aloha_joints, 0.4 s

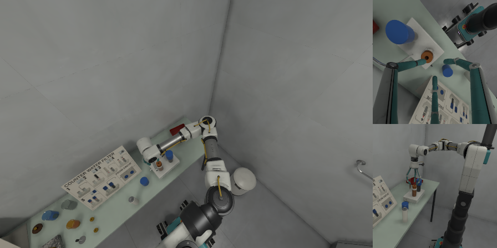R joints 89 42 -97 126 84 -85 -26, 465 -95 996, 0 0 -100, -34 94 0, 55, tips 0 -34 199, 29 17 199, -30 17 200. Torso joints 448. Base. Camera 39 -53 1965, 47 -37 -80, -62 -79 0
[1.547, 0.730, -1.685, 2.200, 1.468, -1.475, -0.446, 0.32, 0.000, -0.034, 0.199, 0.029, 0.017, 0.199, -0.030, 0.017, 0.200, 0.448, 0.000, 0.000, 0.000]

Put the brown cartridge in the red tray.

[1.516, 0.785, -1.699, 2.180, 1.431, -1.462, -0.515, 0.32, 0.000, -0.034, 0.199, 0.029, 0.017, 0.199, -0.030, 0.017, 0.200, 0.452, 0.000, 0.000, 0.000]
